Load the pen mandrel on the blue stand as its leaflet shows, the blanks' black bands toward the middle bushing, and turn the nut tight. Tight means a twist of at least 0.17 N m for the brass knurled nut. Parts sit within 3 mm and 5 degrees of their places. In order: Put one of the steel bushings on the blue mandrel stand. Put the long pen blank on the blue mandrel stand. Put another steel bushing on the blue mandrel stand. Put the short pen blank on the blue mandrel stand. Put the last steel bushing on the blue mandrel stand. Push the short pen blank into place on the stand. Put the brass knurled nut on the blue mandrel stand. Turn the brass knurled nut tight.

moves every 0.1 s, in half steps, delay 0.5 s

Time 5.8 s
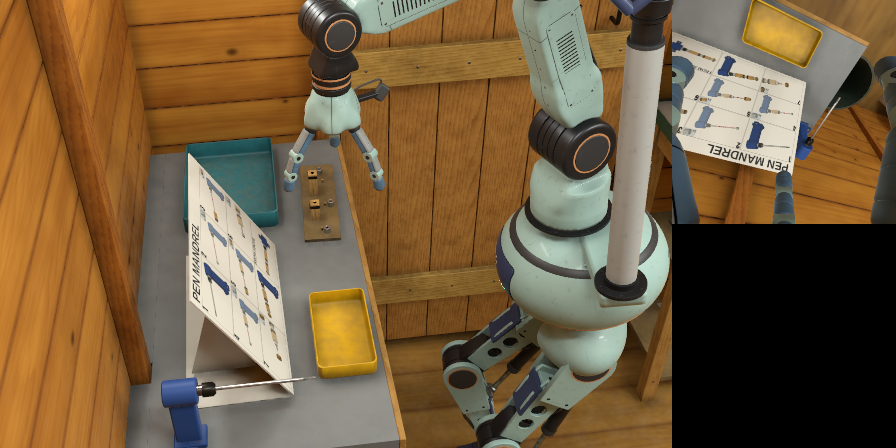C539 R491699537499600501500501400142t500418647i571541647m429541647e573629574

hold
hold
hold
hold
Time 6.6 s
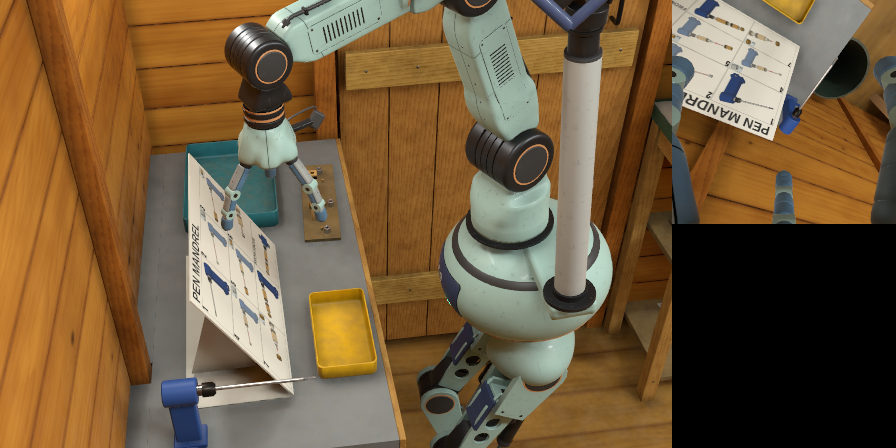C539 R471699518500600501511501401142t500418647i571541647m429541647e545630563

hold
hold
R499510523500502500500t500512500i490494500m510494500
R501522548499504499500
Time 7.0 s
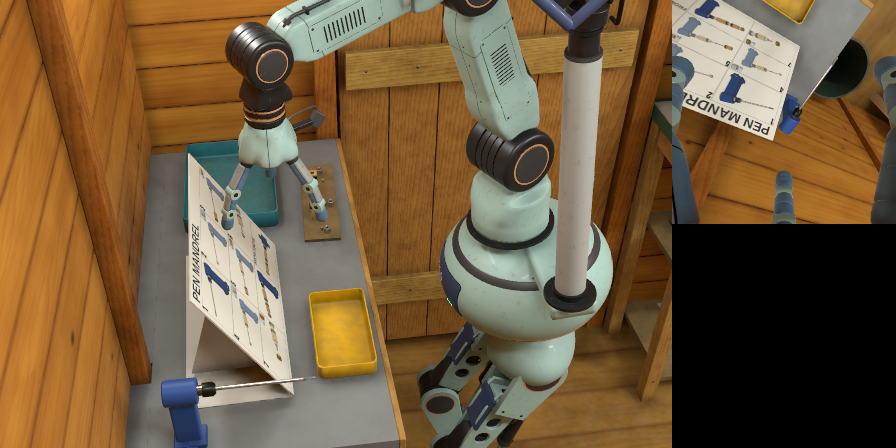C539 R471699518500600501511501401142t500418647i571541647m429541647e545629563

R503534579500506497500t500511500i491495500m509495500
R504542601500508497500t500507499i491495499m509495499
R502548613500510497500t500506500i491495500m509495500
R503550618501510499500t500505500i491495500m509495500
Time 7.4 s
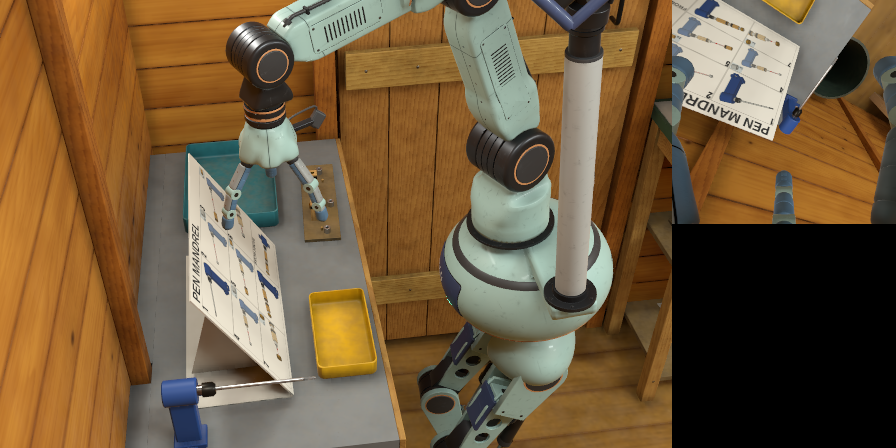C539 R471699518500600501511501401142t500418647i571541647m429541647e545629563

R503552620501510499500t500506500i490494500m510494500
R505554622501512499500t500507500i490494500m510494500
R505554622501512499500t500508500i490494500m510494500
R505552622503512500500t500508500i490494500m510494500
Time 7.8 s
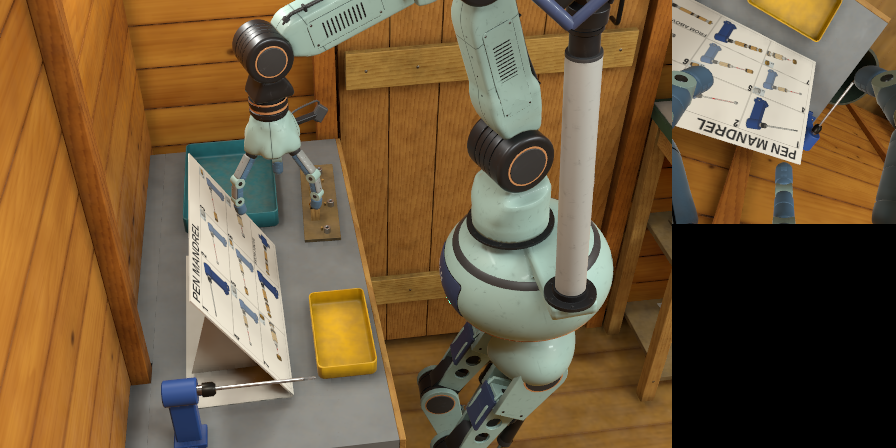C539 R471708537502600500506500400116t500433647i557533647m443533647e549628568

R505554625504512499500t500508500i490494500m510494500
R505554625504512499500t500508500i489494500m511494500
R505554622503512500500t500508500i489494500m511494500
R505554625501512501500t500511500i489494500m511494500
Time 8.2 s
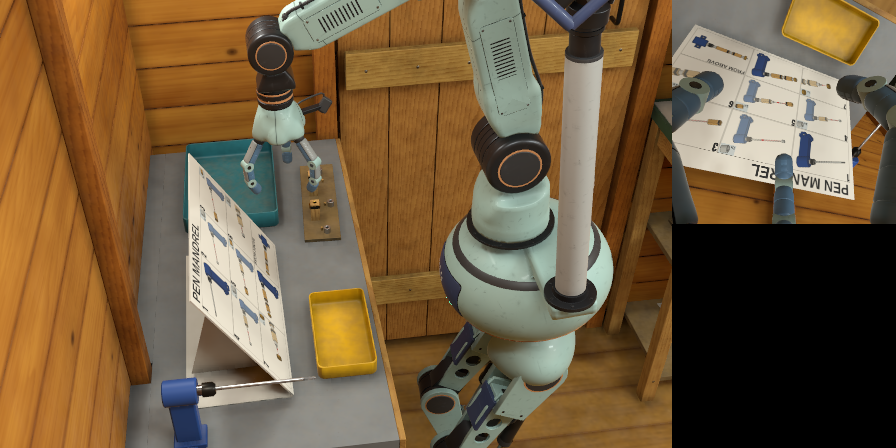C539 R472720563503600499497499400093t500441647i545526647m455526647e552627573

R505556625503512500500t500512500i489494500m511494500
R505554622503510500500t500512500i495497500m505497500
R505554622504510502500t500512500i495497500m505497500
R505554622504510502500t500513500
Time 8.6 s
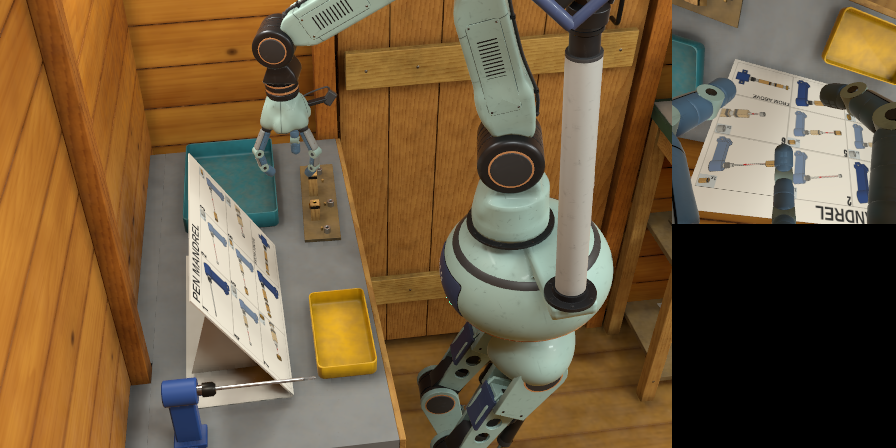C539 R474731590504600499488500401069t500451647i534519647m466519647e548628577

R506554623503510503500t500503499i494496498m507496498
R506554623503510503500t500512495i482490491m518490491
R507554625503510503500t500505499i495497498m505497498
R506556623503508503500t500513497i489494495m511494495
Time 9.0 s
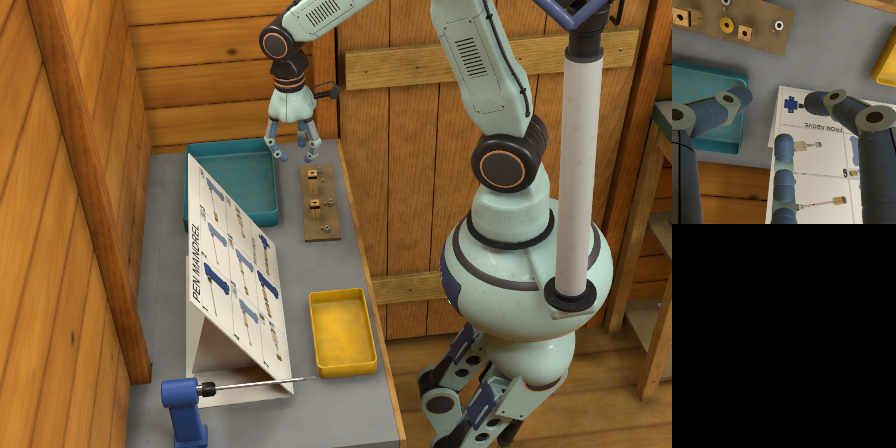C539 R475743617504600499480499402044t500465647i523514647m477514647e539631585

R506554618503508503500t500498503i509505505m490505505
R505548608503506503500i509505504m491505504
R504538589503506503500
R502528561
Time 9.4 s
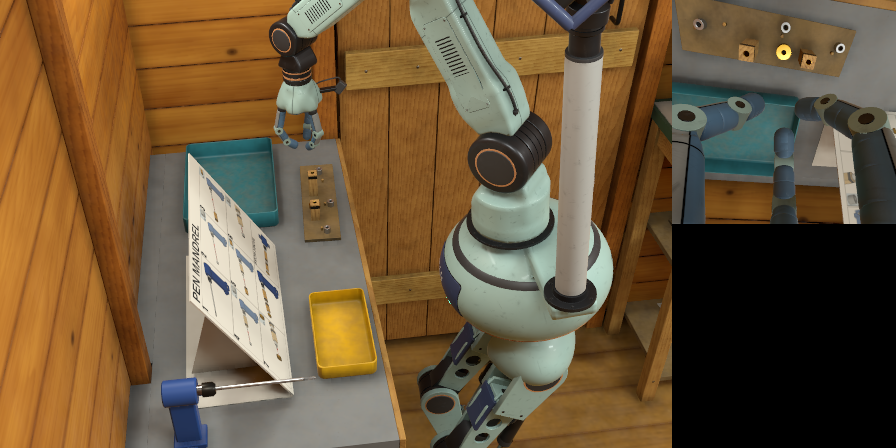C539 R477755644502600499473500404018t500477644i512507643m488507643e530638599

R500514530
R498504510
hold
hold
